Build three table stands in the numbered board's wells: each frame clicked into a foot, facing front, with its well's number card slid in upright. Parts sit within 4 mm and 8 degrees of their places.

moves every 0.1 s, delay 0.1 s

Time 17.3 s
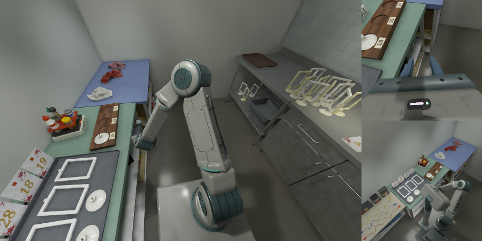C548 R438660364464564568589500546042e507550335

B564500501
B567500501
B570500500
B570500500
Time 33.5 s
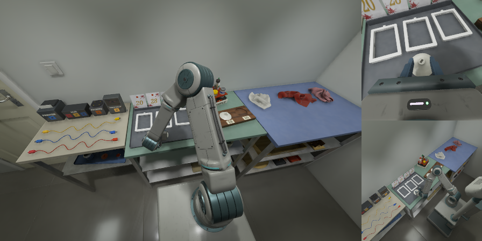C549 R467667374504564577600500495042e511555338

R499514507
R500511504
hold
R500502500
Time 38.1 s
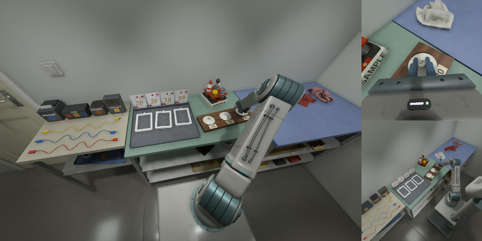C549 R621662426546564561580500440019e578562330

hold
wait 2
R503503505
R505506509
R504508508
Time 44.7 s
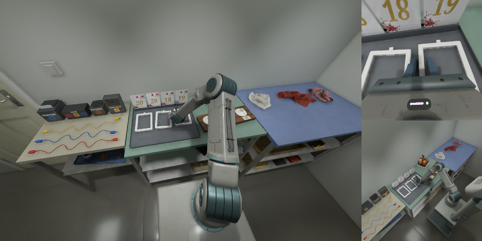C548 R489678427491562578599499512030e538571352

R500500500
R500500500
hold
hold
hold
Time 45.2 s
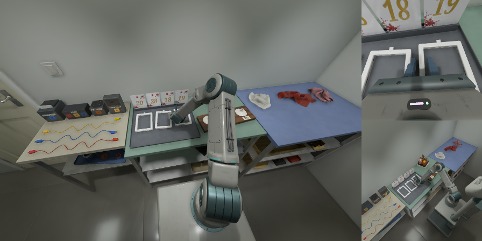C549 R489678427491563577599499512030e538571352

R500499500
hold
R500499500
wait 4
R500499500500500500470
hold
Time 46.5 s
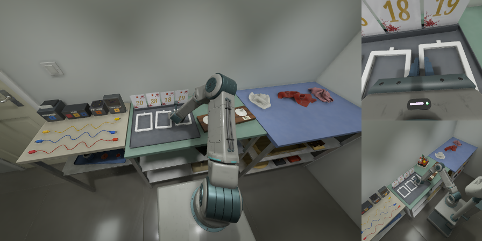C549 R489677426491563577599499512013e538570351

R503477497
R507473494500499498500
R512476488500497496500
R518485482500495494500
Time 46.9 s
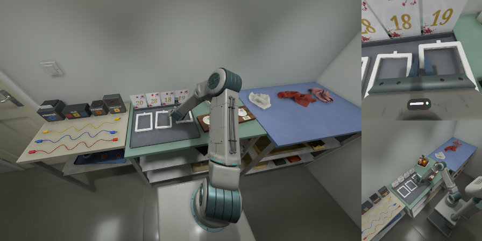C549 R491667424491563577599497514013e539561345

R525493475500492491500
R533496469501487486500
R538495465501483481500
R542494466501480478500
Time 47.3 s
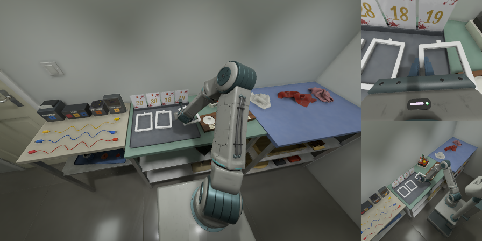C549 R504664411490564576593478531013e545552336

R543494469501480478500
R544495471501480478500
R545494474501480478500
R548493476501480478500
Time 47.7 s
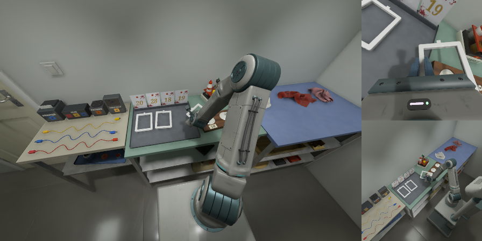C549 R523662399489566574568450554013e552543325

R549493479501479479500
R550493481501479479500
R550493485501479479500
R549493488502479480500
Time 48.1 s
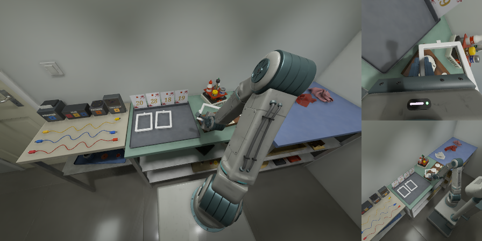C549 R544659391488569572530434569013e560538313

R547493491502480481500
R545493494502482482500
R541493496502483483500
R539493496502483485500
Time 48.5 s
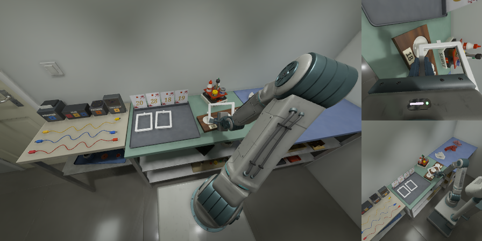C549 R563656388487570570492429570013e569538304

R538494497501484486500e520504482
R536494499502485486500
R532494501502486487500
R531495501502487488500
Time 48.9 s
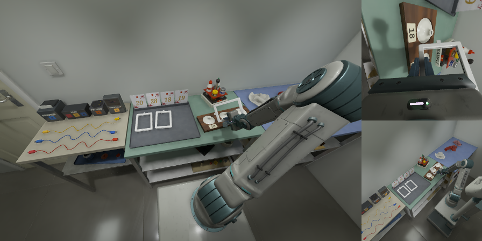C549 R578653387486572568463432563013e578539297

R530495502501487489500
R530495503501487489500
R533494504502486487500
R539493506502483485500
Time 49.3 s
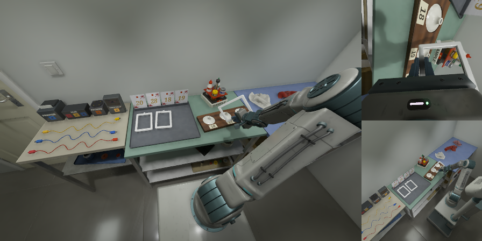C549 R592651388485573567440439553013e581541296

R544493510502480483500
R545493514502479483500
R544493516503479483500e513514511
R542492518503480483500e515517511
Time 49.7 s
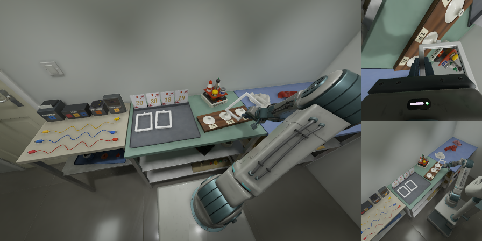C549 R610648393483575564415456529013e584545301

R540493521503481484500e515518513
R535493524503482485500e513519516
R531494525503482486500e513521517
R529494527503483486500
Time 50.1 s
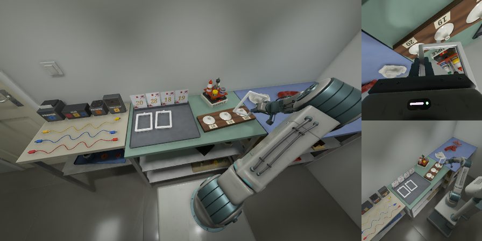C549 R625645403482576563403476502013e590553308

R527495529503484487500e507524526
R525495532502484488500e502526532
R520496532502487490500e501527530
R515497529502491492500e501525525
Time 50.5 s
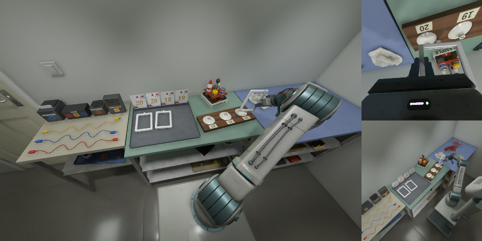C549 R636644416482577560403494479013e592564319

R508502526502494495500e499524523
R499507528501496497500
R492512527501498498500
R491511521
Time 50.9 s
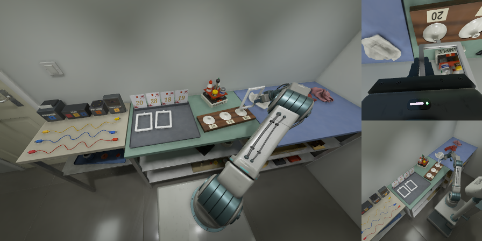C549 R636646427482578560404499472013e591574329

R494506512
R497502505500500500500
hold
hold
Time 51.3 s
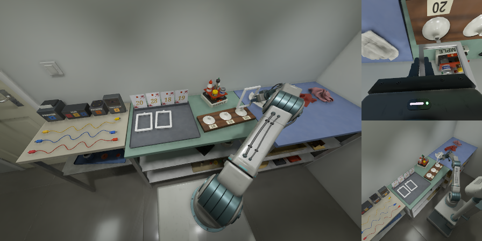C549 R634648431482577561404500472013e590576331

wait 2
R500500500500499501500
R501501500501498502500
R502502500502498502500
R501501500503498502500
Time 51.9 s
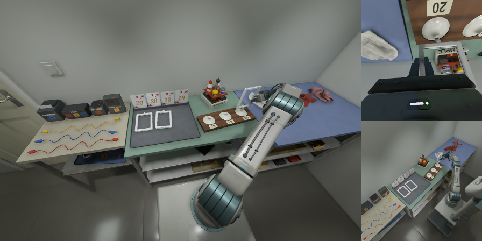C549 R635649430480577561405499470013e592578331

R500502500502498502500
R501504500
R500506500
R500505499
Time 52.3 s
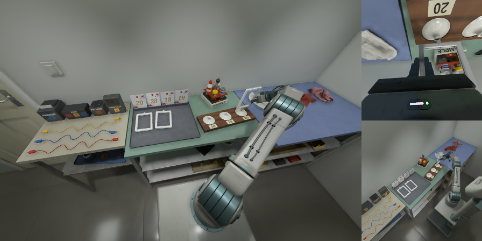C549 R635650431477575562405497468013e593580331

R499505499
R500506500
R499507500
R499508500
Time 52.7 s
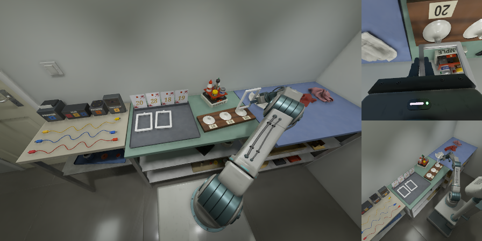C549 R635652431477575562405497468013e593581331

R499505500
R499507500
R499508500
R499510500
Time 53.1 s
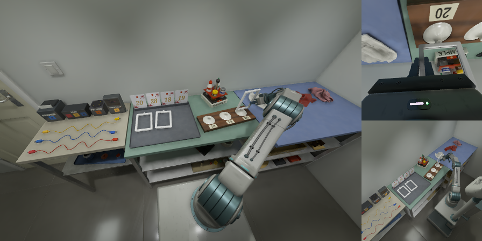C548 R635653431477575562405498468013e594582331

R499512500
R499515500
R500501501500500500500
R499501501
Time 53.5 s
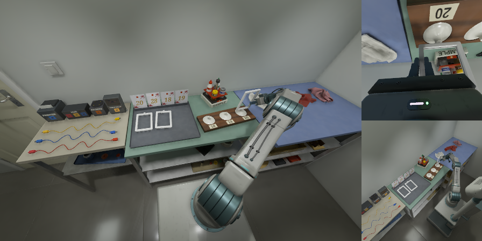C548 R636653431477574563405497468013e594582332

R499501501
hold
hold
hold
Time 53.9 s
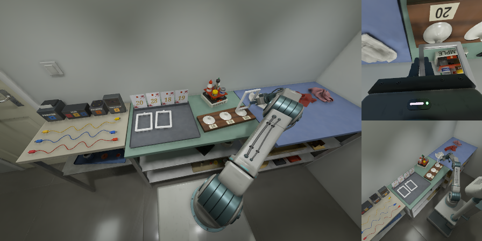C549 R635653431477575563405498468013e593581331

R499499500
R499497500
R499496500
hold
hold
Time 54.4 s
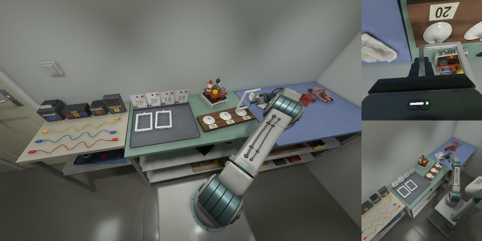C549 R635653431478575563405498468013e593581331

hold
hold
R499502500
R499504500
hold
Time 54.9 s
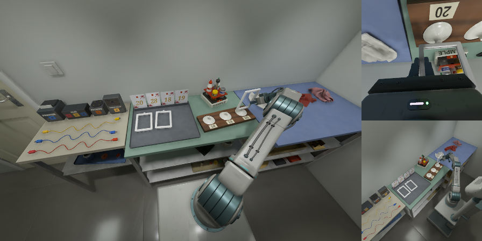C549 R635653431477575563405498468013e593581331

hold
R499501500500500500517
hold
hold
R500500499500500501500
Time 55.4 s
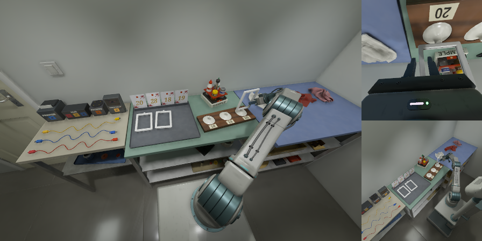C549 R635654431478575563405498468030e593581331

R501499498
R503496492
R504493485
R502492480500500499500
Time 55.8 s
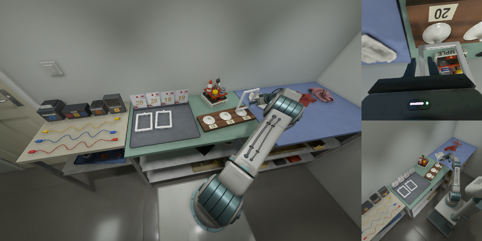C549 R636653428477575562405497468030e594578329

R497493480500499499500
R486497482501497497500
R476500482502494495500e495472483
R466502482503490491500e493470480
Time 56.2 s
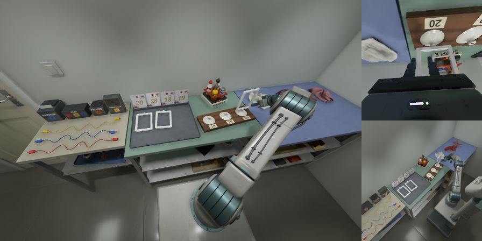C549 R632651420478575563406501466030e592568323

R462503481505487488500e492471479
R459504482505484485500e492473479
R459503483505483484500
R459503484506482484500
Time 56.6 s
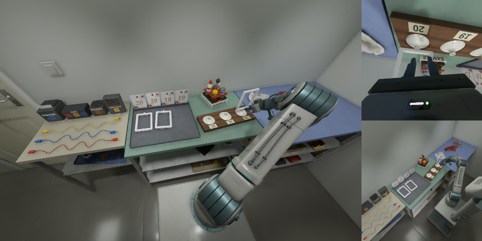C549 R616652413479574564417521449030e589557314

R459504485506482484500
R458504486506482483500
R457504488506482483500e505492479
R456504489506482482500e510498479
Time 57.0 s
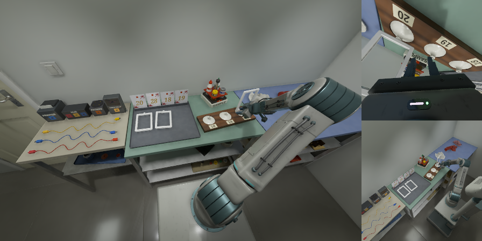C549 R599654407481574565440544433030e589551306

R456504490506482482500e513502480
R454504491506481482500e515506484
R453504493506481481500e516509489
R453504495506481481500e512510497
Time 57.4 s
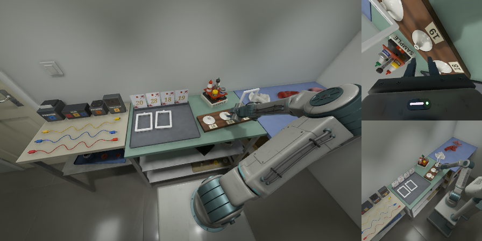C549 R580656403483573567473562426030e595553299

R453503497506481481500e506508505
R451504498505481480500
R450504499505481480500e495505518
R451504501505481480500e492505523
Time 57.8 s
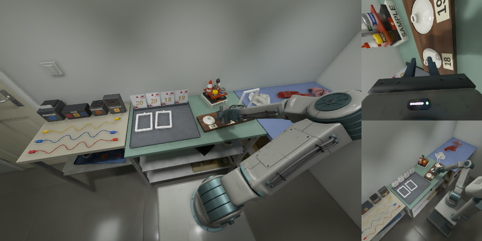C549 R560657401486572568513570429030e595556304

R452504502505482480500e484501528
R452504505505482480500e474496532
R452504506505482480500e467494534
R453504507505482480500e462493533
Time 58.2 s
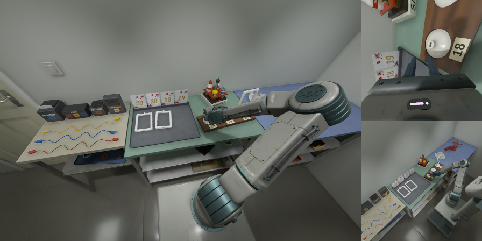C549 R539659403488571570551565443030e586555316

R453504509505482480500
R453504511504482480500
R453503512504482480500
R453503513504482479500
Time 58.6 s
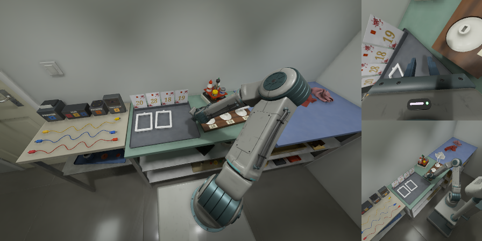C549 R519661407490569572580548465030e567553329

R452504515504482478500
R451504518504482478500
R451504519504482478500
R454504519503484481500
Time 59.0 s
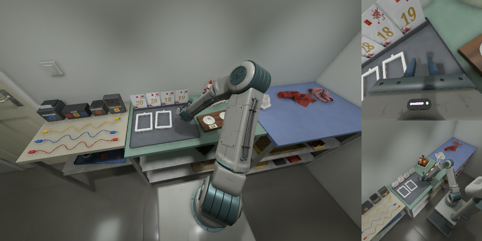C549 R499662414493568573597521491030e544554339

R457506517502487485500
R466511514501492490500
R475516511501496494500
R486519507
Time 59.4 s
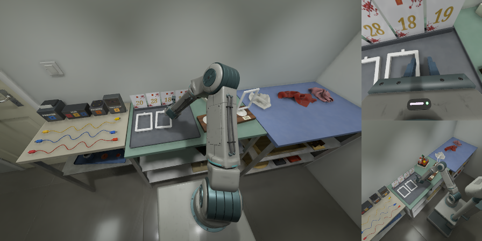C549 R482666421494567574600501507030e529559344

R493517503500499500500
R499510501
hold
hold
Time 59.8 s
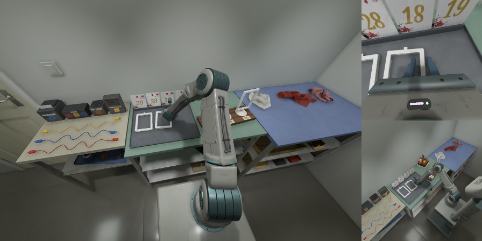C549 R479672422494567574600500508030e528564347

hold
hold
R500505498
R500510497e503509506
R501512498
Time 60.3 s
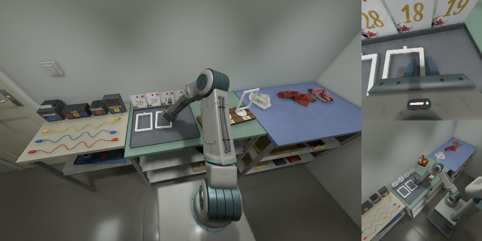C549 R480674421494567574600500508030e529565348

R501510499
R500507500
R499505500
R500503500
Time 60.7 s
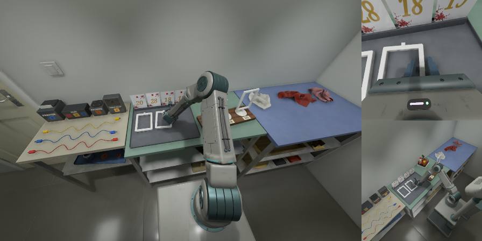C549 R480677421494567574600500508030e529568350

hold
hold
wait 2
R500499500500501500470
hold
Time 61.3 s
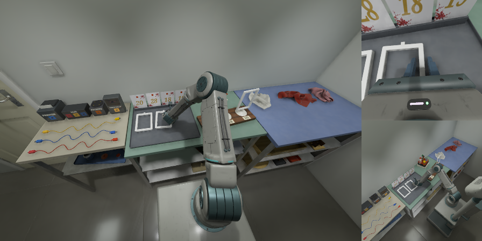C549 R480678421494567574600500508024e529568350

R500500500
hold
R500495500
R501486500
R503475499500501502500
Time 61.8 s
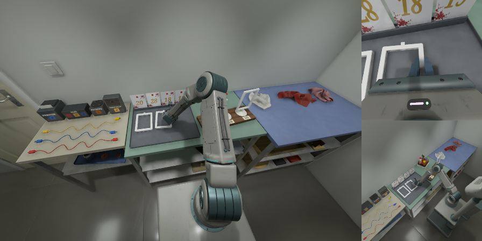C549 R480676421494567574600500507013e529566349

R508468498499505506500
R515468497498510512500
R522474496498515518500
R527480495497518522500
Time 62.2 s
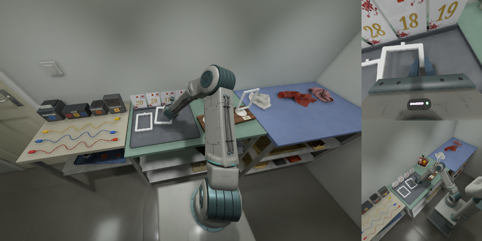C549 R484664420494568573599512497013e536557342

R530482494496519523500
R530482494496520524500e538490484
R531482494496521524500e538492483
R531484494495521524500
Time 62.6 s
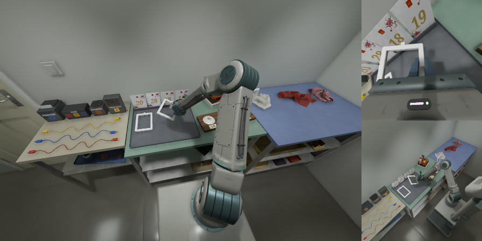C549 R497656418491569572584543469013e551552335

R531484494495521524500
R531486494495521524500
R533486494495521523500
R533487493495521523500
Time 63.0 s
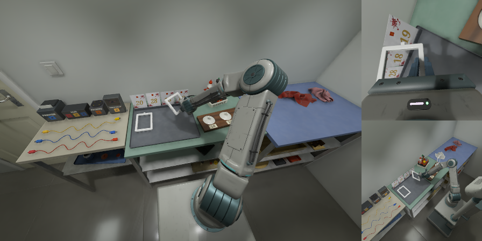C549 R510650415489570570551565443013e564549326

R532488493495521523500
R533489494495521523500
R534490494495521523500
R534491494494522523500
